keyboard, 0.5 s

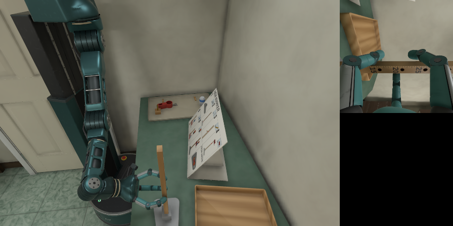R -49 609 356, 100 2 -3, 1 -86 -52, 58, tips 0 -37 152, 32 18 152, -33 19 152. Base. Camera 1517, -2 61 79, 100 4 0

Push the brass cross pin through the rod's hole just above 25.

> a19 r4 w2 z4 thumb 0 -2 0 index 2 1 0
